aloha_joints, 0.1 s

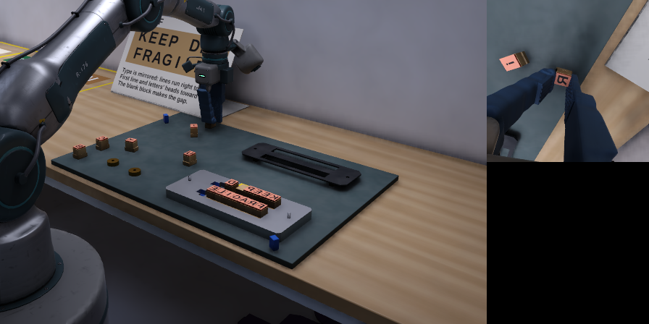R joints -17 59 51 0 70 96, 732 218 36, -1 0 -100, 98 20 -1, 20. Torso joints 125. Base. Camera -260 -699 523, 70 58 -41, 64 -77 1
[-0.301, 1.025, 0.893, 0.001, 1.228, 1.670, 0.22, 0.125, 0.000, 0.000, 0.000]

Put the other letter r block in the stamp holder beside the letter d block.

[-0.301, 1.030, 0.885, 0.002, 1.232, 1.669, 0.00, 0.125, 0.000, 0.000, 0.000]
